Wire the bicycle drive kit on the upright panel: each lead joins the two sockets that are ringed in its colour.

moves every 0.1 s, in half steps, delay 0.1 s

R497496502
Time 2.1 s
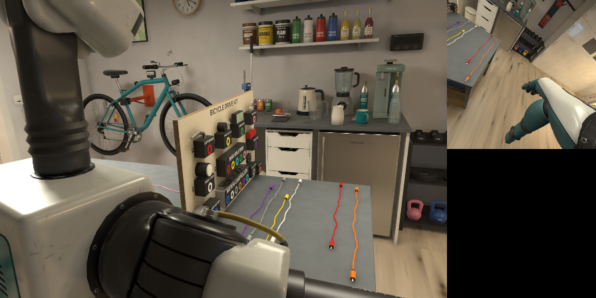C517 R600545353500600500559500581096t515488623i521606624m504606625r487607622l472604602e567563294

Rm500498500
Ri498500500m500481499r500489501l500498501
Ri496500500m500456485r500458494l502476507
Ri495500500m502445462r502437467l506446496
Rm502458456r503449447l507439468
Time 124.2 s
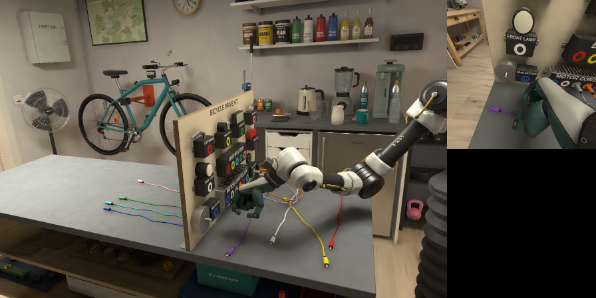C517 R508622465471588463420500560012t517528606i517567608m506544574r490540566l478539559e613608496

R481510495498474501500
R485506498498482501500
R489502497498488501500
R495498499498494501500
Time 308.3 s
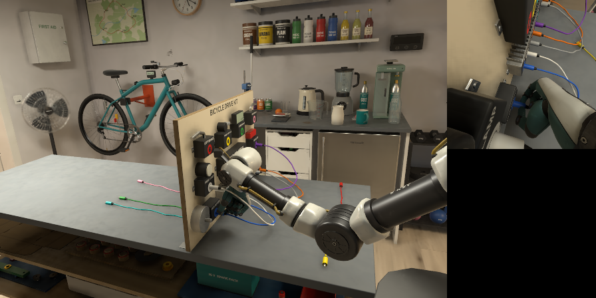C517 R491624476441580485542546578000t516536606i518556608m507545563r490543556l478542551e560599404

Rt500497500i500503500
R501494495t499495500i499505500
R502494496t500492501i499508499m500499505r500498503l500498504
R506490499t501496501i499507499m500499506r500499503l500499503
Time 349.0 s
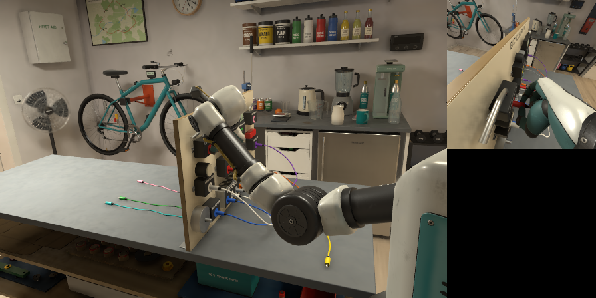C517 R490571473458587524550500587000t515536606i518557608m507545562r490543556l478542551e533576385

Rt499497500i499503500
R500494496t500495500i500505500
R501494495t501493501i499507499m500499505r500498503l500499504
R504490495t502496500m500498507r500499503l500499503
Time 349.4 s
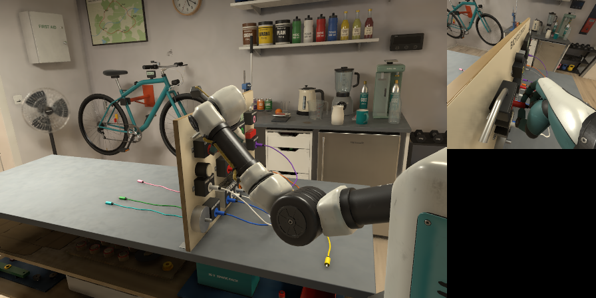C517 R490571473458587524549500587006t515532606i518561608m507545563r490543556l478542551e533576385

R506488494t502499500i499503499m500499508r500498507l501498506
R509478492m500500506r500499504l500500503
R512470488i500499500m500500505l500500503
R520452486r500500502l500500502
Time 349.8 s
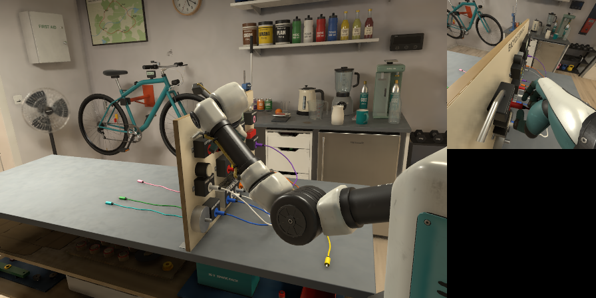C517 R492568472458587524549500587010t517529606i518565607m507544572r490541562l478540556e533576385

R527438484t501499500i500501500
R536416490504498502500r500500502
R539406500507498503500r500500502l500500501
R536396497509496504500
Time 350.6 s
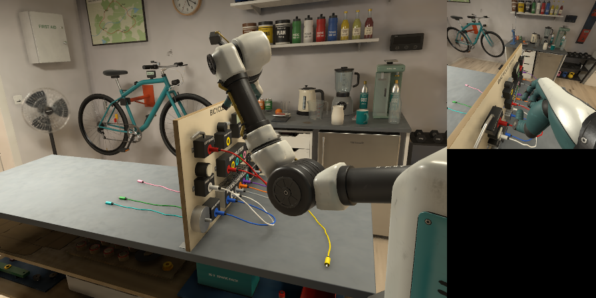C517 R502535469454583532547493588011t518528606i518566607m507543574r490540566l479539559e532564391

R496436470513500502500
R497452476510500501500
R498460480507500500500
R499476487
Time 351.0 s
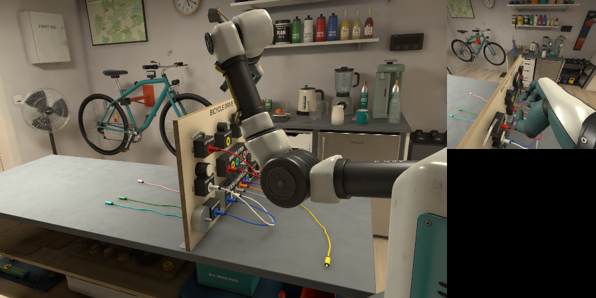C517 R502523464453579538547486587011t518528606i518566607m507543574r490540566l479539560e529559389

hold
R500496496
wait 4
R499496494
hold
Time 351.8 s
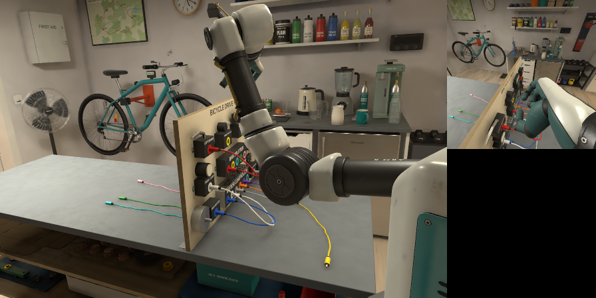C517 R502522463453579539547486587011t518528606i518566607m507543574r490540566l479539560e528557388

hold
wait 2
B502501500
B505503500
B509506500
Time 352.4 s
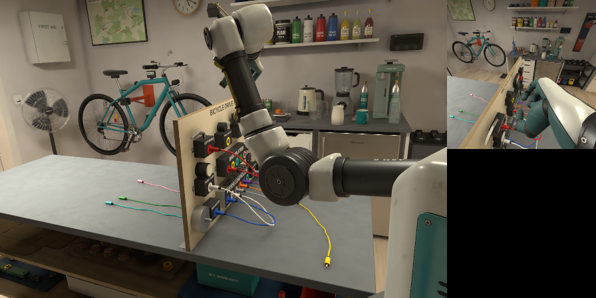C517 R502522463453579539547486587011t518528606i518566607m507543574r490540566l479539560e528557388

B513509500
B518511500
B522513500
B525515500
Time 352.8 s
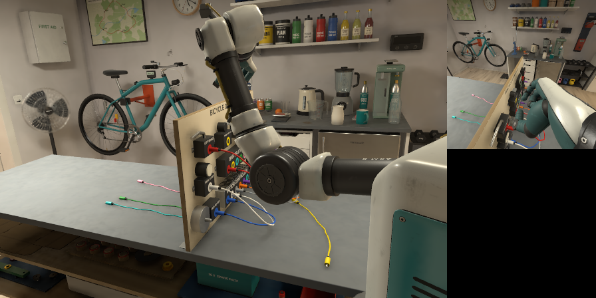C517 R496521465453579539547486587011t518528606i518566607m507543574r490540566l479539560e522557390

B528517499
B532519499
B535521500
B538524500
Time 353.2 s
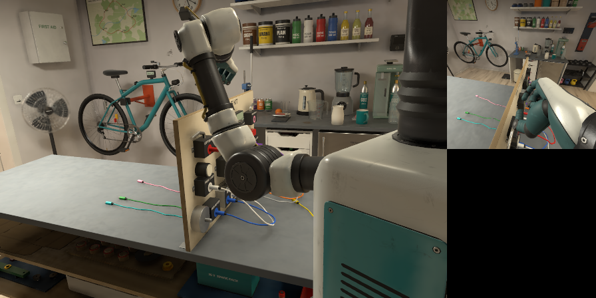C517 R484522470453579539548486587011t518528606i518566607m507543574r490540566l479539560e510557395

B540525500
B543526499
B545527500
B548529500
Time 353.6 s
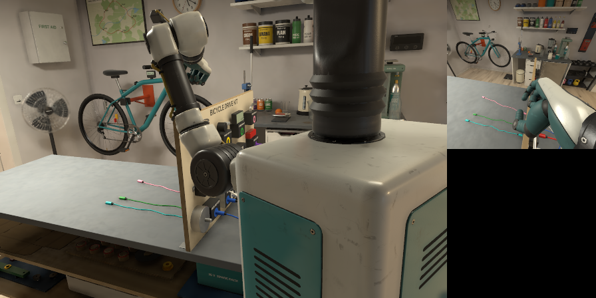C517 R466522478453579539548486587011t518528606i518566607m507543574r490540566l479539560e492557403

B549530500
B550531499
B551531499
B552531499
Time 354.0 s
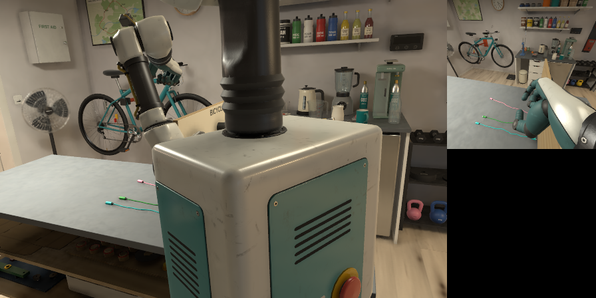C517 R445522487453579539548486587011t518528606i518566607m507543574r490540566l479539560e471557412

B552532500
B552532500
B552532500
B552531499
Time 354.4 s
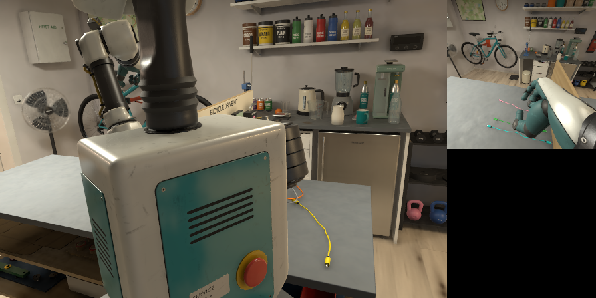C517 R422522496453579539548486587011t518528606i518566607m507543574r490540566l479539560e448557421

B551531499
B550530499
B547529500
B546528500
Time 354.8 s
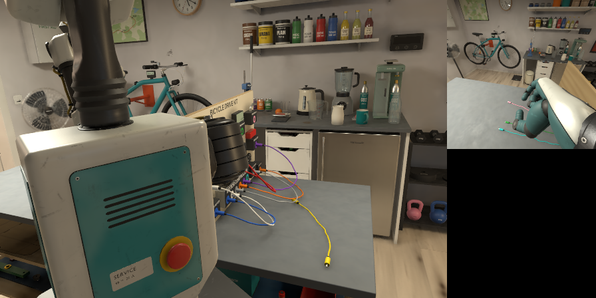C517 R400522506453579539548486587011t518528606i518566607m507543574r490540566l479539560e426557431

B544527500
B542526499
B539524499
B537522500
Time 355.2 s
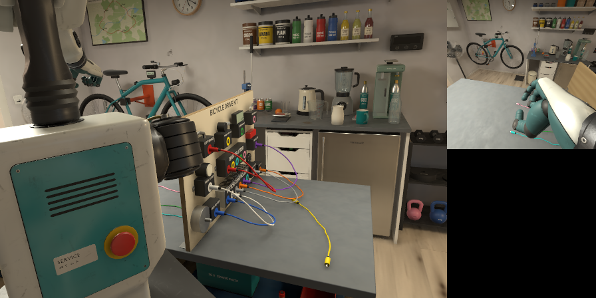C517 R380522514453579539548486586011t518528606i518566607m507543574r490540566l479539560e406557439

B534520500
B530519500
B526516500
B523514500
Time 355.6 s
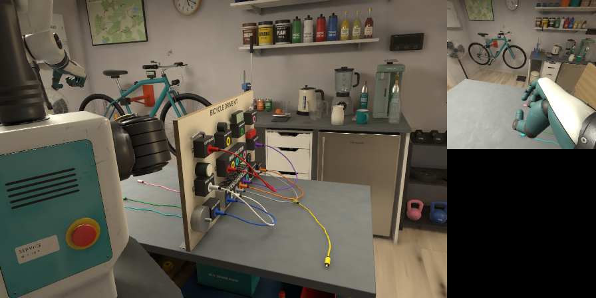C517 R365522521453579539548486586011t518528606i518566607m507543574r490540566l479539560e391557445

B520512500
B516510499
B511507500
B507504500
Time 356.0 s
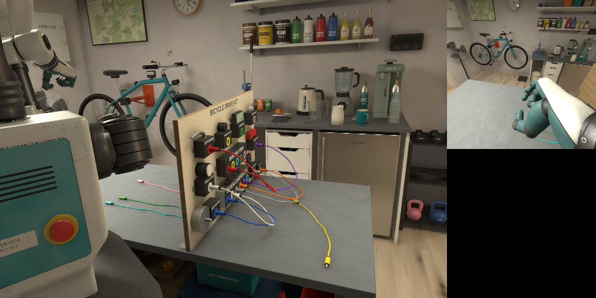C517 R356522524453579539548486586011t518528606i518566607m507543574r490540566l479539560e382557449

B504502500
hold
hold
hold
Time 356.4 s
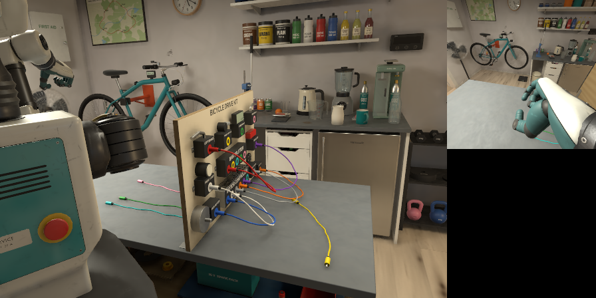C517 R354521525453579539548486586011t518528606i518566607m507543574r490540566l479539560e379557450

hold
R502510503
R510526508497500499500
R518542515496498500500
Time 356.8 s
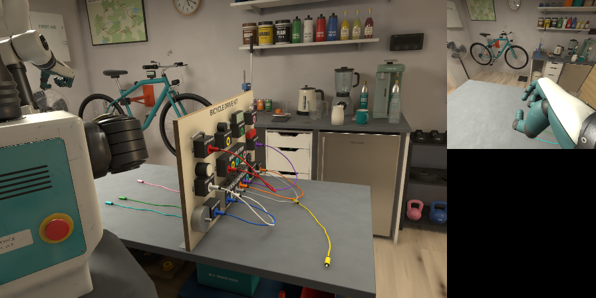C517 R354522526453579539548486586011t518528606i518566607m507543574r490540566l479539560e380558450

R522550517496498500500
R528568520496498500500
R533586524495498499500
R536598525495498499500
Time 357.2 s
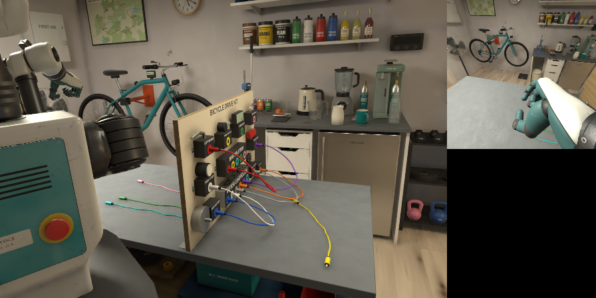C517 R359533530453580536547488587011t518528606i518566607m507543574r490540566l479539560e384566452

R537604522493498497500
R536606518493498497500
R534606514495498499500
R532606511495498499500
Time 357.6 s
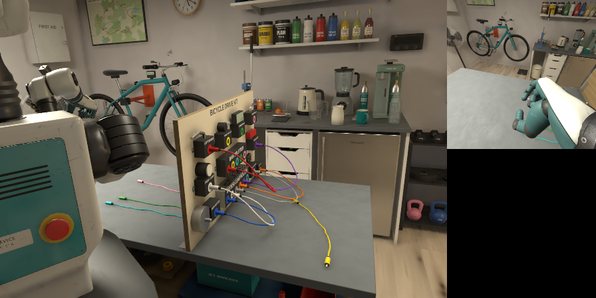C517 R366554535454583532546492589011t518528606i518566607m507543574r490540566l479539560e393581453

R533608508496498498500
R535608507496498498500
R535608504495498499500
R536606502493498497500
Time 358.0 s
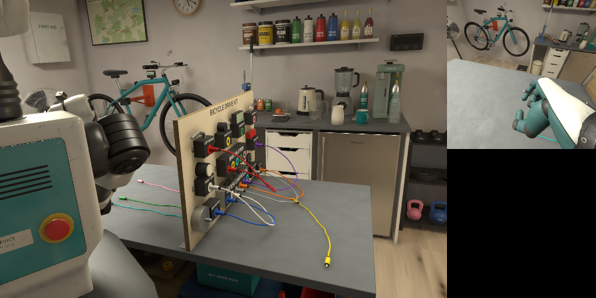C517 R373576537454584528544494589011t518528606i518566607m507543574r490540566l479539560e403595449

R535606500
R535608500496498498500
R536608497496498498500
R537604496495498499500
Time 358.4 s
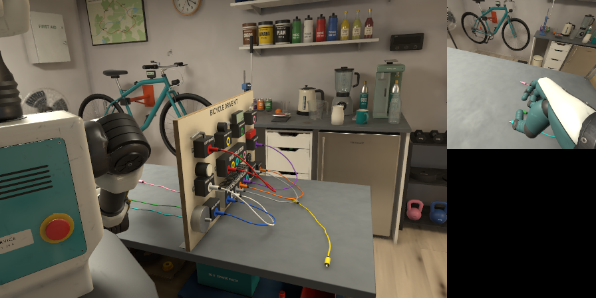C517 R380598538455586525543496590011t518528606i518566607m507543574r490540566l479539560e416607444

R536598495495498499500
R529580494
R522562494497498499500
R516544495
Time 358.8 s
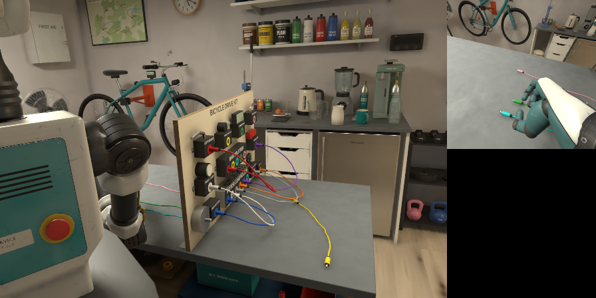C517 R387618537455587521542499591011t518528606i518566607m507543574r490540566l479539560e427614439

R513532495
R509516495499500498500
hold
R499496498
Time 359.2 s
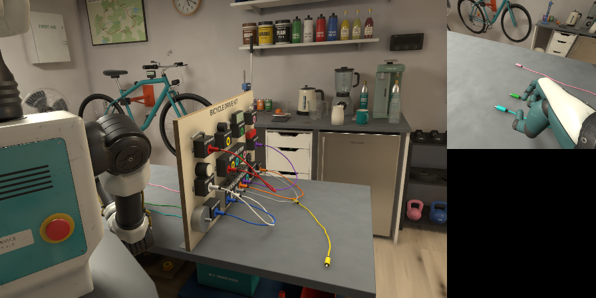C517 R390625537456587520541500591011t518528606i518566607m507543574r490540566l479539560e432616437

hold
R499496498
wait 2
R500496500
hold
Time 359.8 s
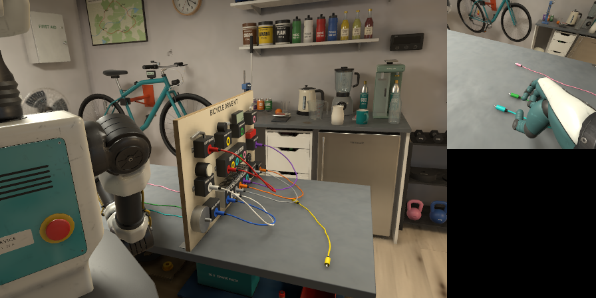C517 R390625537456588520541500591011t518528606i518566607m507543574r490540566l479539560e432615437

hold
hold
R481514504
R463532513
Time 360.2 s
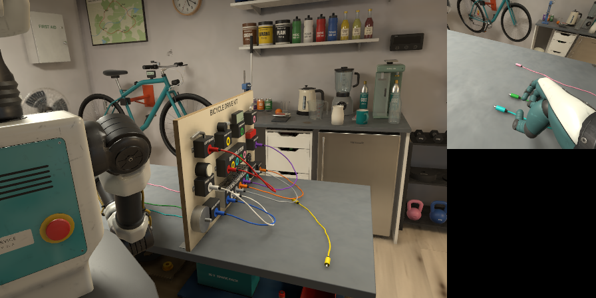C517 R390626537456588520541500591011t518528606i518566607m507543574r490540566l479539560e432615437

R447546520
R447546520
R461544512
R481540504
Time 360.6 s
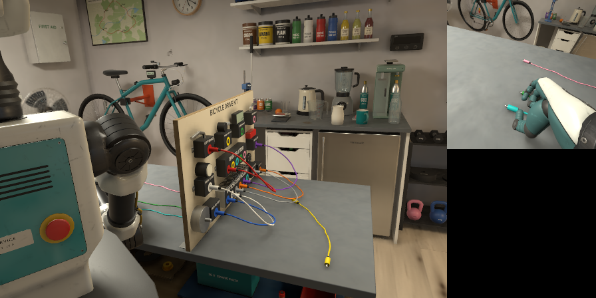C517 R380635541456588519541500591011t518528606i518566607m507543574r490540566l479539560e425613438

R495532499
R501524497
R501516497
R499510498
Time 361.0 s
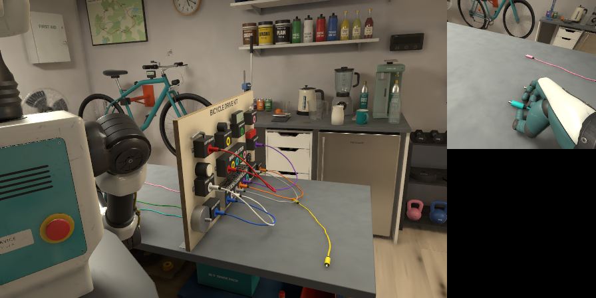C517 R379642542456588520541500591011t518528606i518566607m507543574r490540566l479539560e423613437

R499504498
hold
Rt500499501i500500501
Rt499504501i500496501
hold
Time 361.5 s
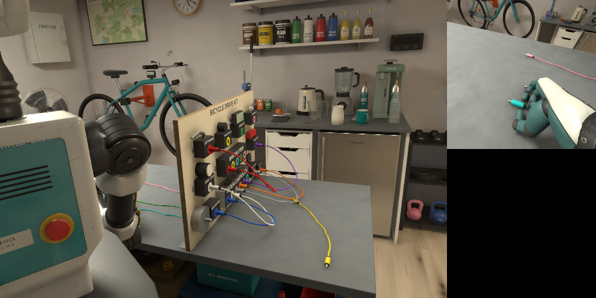C517 R379642542456588520541500591011t518528606i518566607m507543574r490540566l479539560e423613437

Rt500504500i501495500
Rt500503500i501495500
Ri501495500
Ri500495500
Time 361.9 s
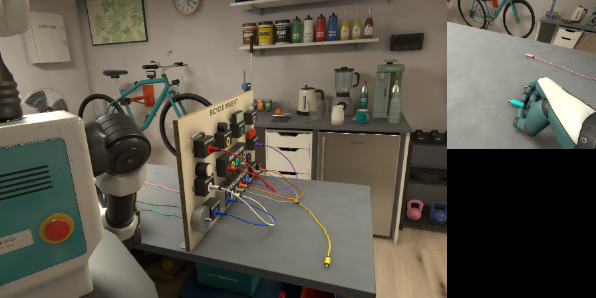C517 R379642542456588520541500591004t518533606i519560608m507543574r490540566l479539560e423613437

Rt499502500i500495500
Rt500499499i500499499
Rt500502498i501498498m500500499r500500498l500500499
Rt500505497i501496497m500500497r500500497l500500497
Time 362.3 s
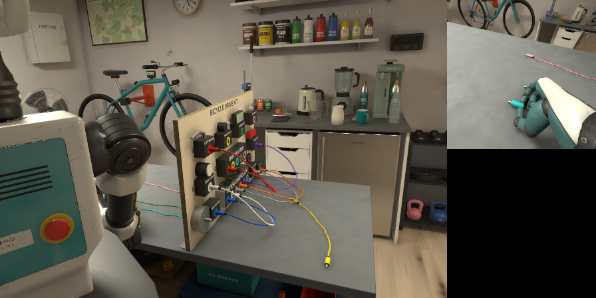C517 R379642542456588520541500591003t518533606i519557607m507543574r490540566l479539560e423613437

Rl501500497
Rt500505498i501495498m500500497r500500497
Ri501494498m500500497r500500497l501501497
Rt500504499m500500497
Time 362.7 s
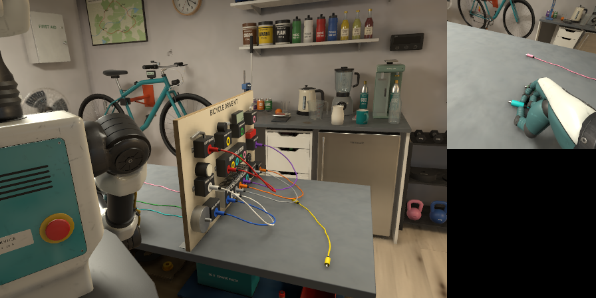C517 R379643542456588520541500591001t518535605i519557607m507543570r490540563l479539557e423613437

Rm500500497r500500497l500500498
Rm500500497r500500497l500500498
R498494497t501507497i501492496m500500497l500500498
R498488497t501509496i501490495m500500497r500501498l500501498
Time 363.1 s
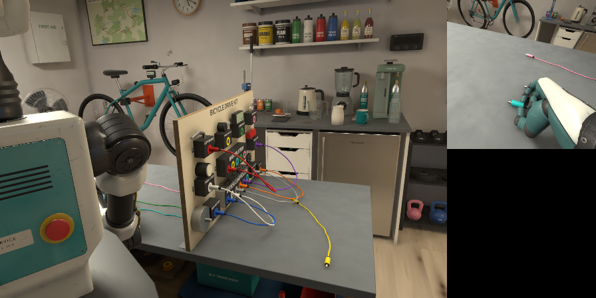C517 R379643542456588520541500591001t518535606i519557607m507544567r491540559l479540553e423613437

R498478497t501510495i502489494
R501468497t500507497i501492496m500501498r499501499l500501499
R502456496t500504499i500495498r499501499l500501499
R507444496503502501500
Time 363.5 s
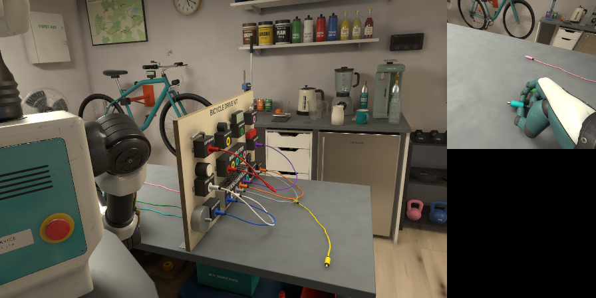C517 R379639542456588520541500591001t517535606i520556608m507544564r490541557l479541552e423613437

R516430492507506500500m500501499r500501499l500501499
R532420490511510498500t501505498r500501499
R545412485513514499500
R552404483515516498500
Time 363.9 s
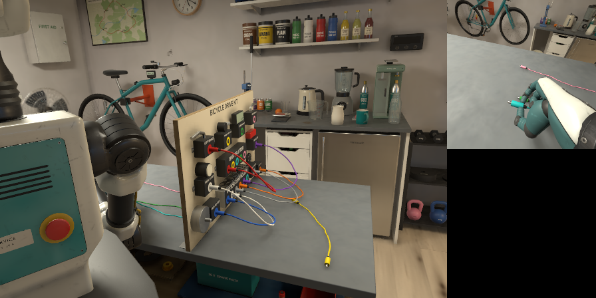C517 R383625541457587526545496589002t517534606i518556608m507545563r490542556l478542551e424613437

R558398479518518499500t501506497i501494497r500501500
R557400478518520499500t501507496i501493496
R558402477518520499500t502508496i502492495
R560402476520520498500t502509496i502491495
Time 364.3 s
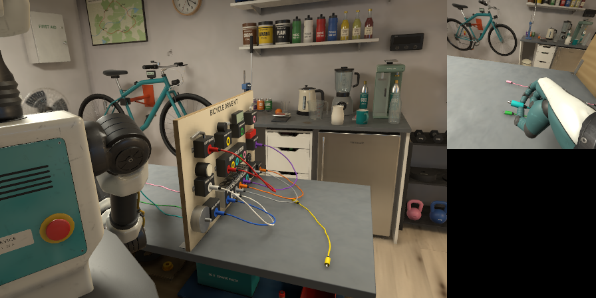C517 R395606538462583541556485581001t518534606i519556608m507545562r490543556l478542551e427615436

R560402476521520499500t501510495i502490494
R559402474521520499500t501511495
R558402472521520499500
R560402471521522499500t501509496i502491495
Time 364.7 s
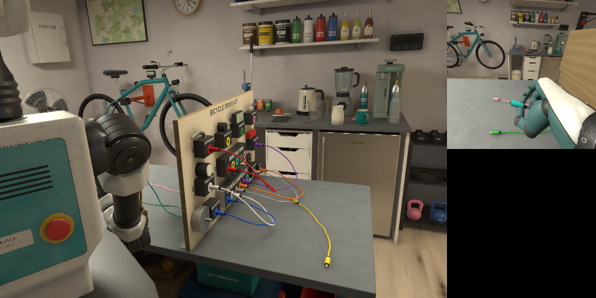C517 R407587534469576557566475570001t518535606i519556608m507545562r490543556l478542551e429615438

R558404472519522500500t501510495i502490494
R557402471519522500500t501509496i502491495
R554402470521522499500t502510495i502490494
R553402471522524498500i502491495
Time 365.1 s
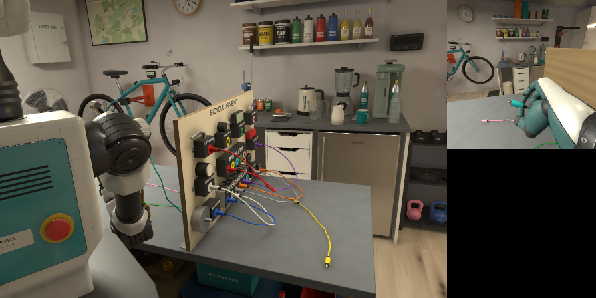C517 R419568529478568570576466556001t518535606i519556608m507545562r490543556l478542551e430612442

R551400472523524500500t501508496
R548400471522526501500t501507497i501492496
R542396473523528503500t501506498i501493497
R534394475523530503500t501505498i501495497
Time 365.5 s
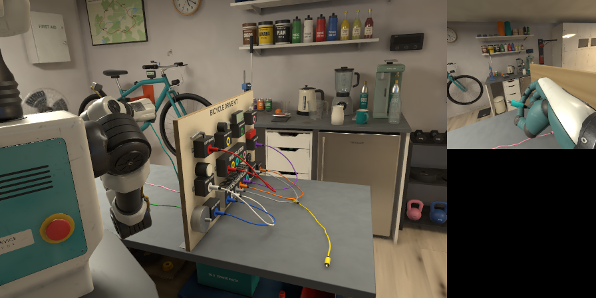C517 R430549525491556582584460537001t518535606i519556608m507545562r490543556l478542551e428607450

R521394473521532504500t501504498
R512400469518534503500t501505498i500494497
R504412460516536504500
R499426452514538503500t500507497i500493496
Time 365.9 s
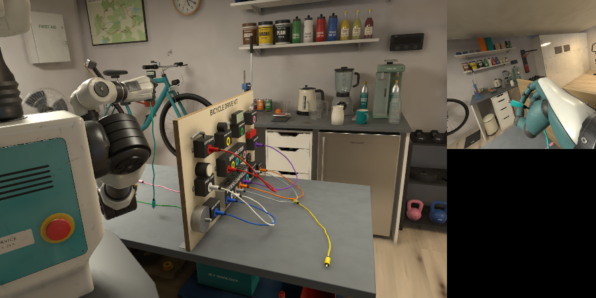C517 R435529520509545589590459512002t518534606i519556608m507545562r490543556l478542551e417597457

R496440442509540504500
R489452434505540504500t501509496i502492495
R485462428503540505500t501510495i502491494
R483470424500540504500t501511495i502490494
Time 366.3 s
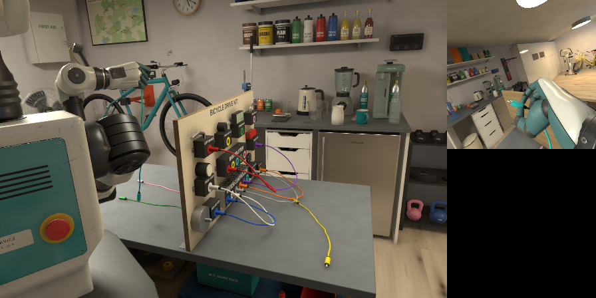C517 R434518509531540586591461485001t518534606i519556608m507545562r490543556l478542551e404587458

R481476421500540504500
R478480417499540505500
R476482421498538504500
R477486427498534504500
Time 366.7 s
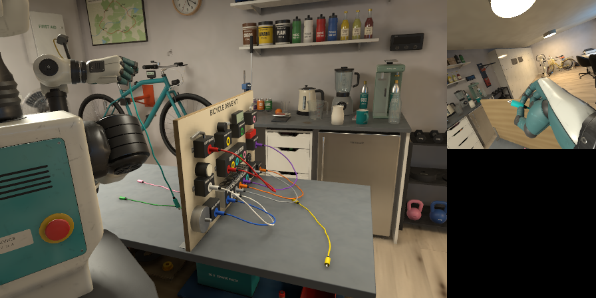C517 R431513493552542575585464461001t518535606i519556608m507545562r490543556l478542551e394581454

R481490437499530503500
R485492448499524503500
R487494459499520503500
R487494463499516503500t501507497i501493496
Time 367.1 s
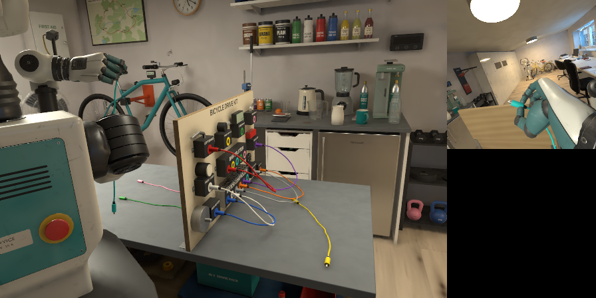C517 R428512481564543563577465446001t518535606i519556608m507545562r490543556l478542551e389577451

R491494473498512501500t501504498i501495498r500501499
R495496484
hold
Ri501495497
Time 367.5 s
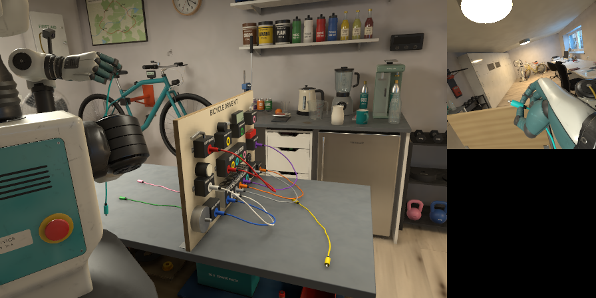C517 R427511477568544558573465441002t518534606i519556608m507545562r490543556l478542551e387576450

hold
hold
hold
hold
